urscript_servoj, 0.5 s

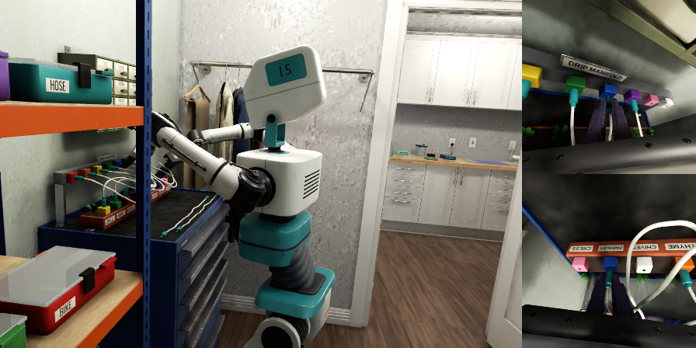R joints 119 32 -118 90 -106 53 65, 679 -169 100, 71 2 -70, -4 100 0, 12. L joints 119 10 -115 73 -104 46 -72, 714 -5 168, 79 -19 -58, 24 -78 58, 12. Torso joints 338. Base. Camera -364 1088 427, 39 -90 -18, -91 -41 6
servoj([2.0807, 0.5566, -2.0575, 1.5713, -1.8476, 0.9331, 1.1338]) # right
rq_move(232) # right
servoj([2.0827, 0.1729, -2.0034, 1.2703, -1.8084, 0.8106, -1.2522]) # left
rq_move(232) # left
set_torso([0.338])
set_base([0.000, 0.000, 0.0000])

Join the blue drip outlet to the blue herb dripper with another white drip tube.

servoj([2.0398, 0.5407, -2.0933, 1.5559, -1.8429, 0.9153, 1.1394]) # right
rq_move(255) # right
servoj([2.0554, 0.1615, -2.0134, 1.1895, -1.8070, 0.8045, -1.2967]) # left
rq_move(255) # left
set_torso([0.337])
set_base([0.000, 0.000, -0.0005])
